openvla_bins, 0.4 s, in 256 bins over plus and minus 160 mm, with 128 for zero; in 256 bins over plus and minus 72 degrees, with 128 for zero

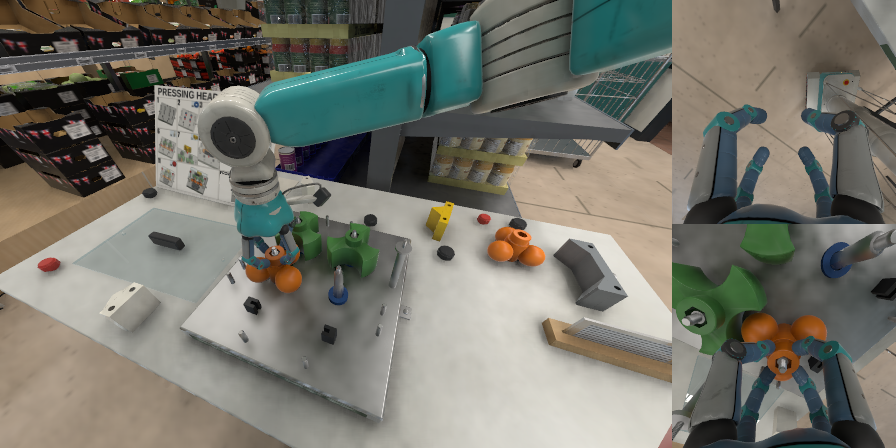R -107 51 389, -1 74 67, -53 57 -63, 30, tips 0 -22 122, 21 0 122, 0 21 122, -21 0 122. L -464 211 77, 0 74 68, 39 -62 68, 54, tips 0 34 123, 33 0 123, 0 -34 123, -33 0 123. Base. Head -25 42. Camera 1222, 0 -74 -67

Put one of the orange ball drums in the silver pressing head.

128 127 128 128 128 128 84 128 122 128 133 128 128 128 133 128 122 128 128 128 128 128 128 128 128 109 128 128 128 128 128 128 128 128 128 128 128 128 128 128 128 128 128
